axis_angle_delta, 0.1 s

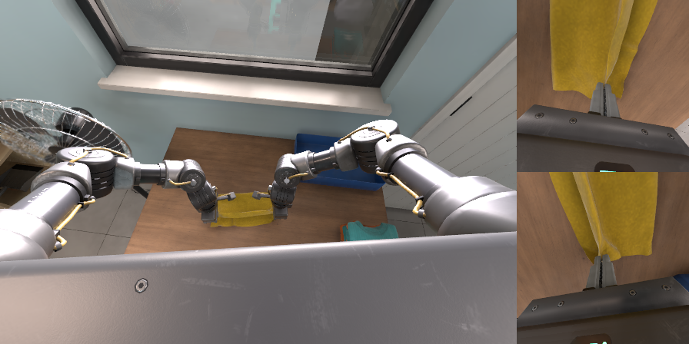R 375 -92 42, 1 2 -100, 100 0 1, 2. L 376 154 42, 1 -2 -100, -100 0 -1, 2. Base. Camera 115 -4 855, 48 -3 -88, -6 -100 0

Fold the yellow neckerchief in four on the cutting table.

right position: -0.5 0.0 -0.7; rotation: -0.98 0.19 0.02 0.6; gripper: 0.0
left position: -0.6 -0.1 -0.7; rotation: 0.72 0.65 -0.23 0.9; gripper: 0.0
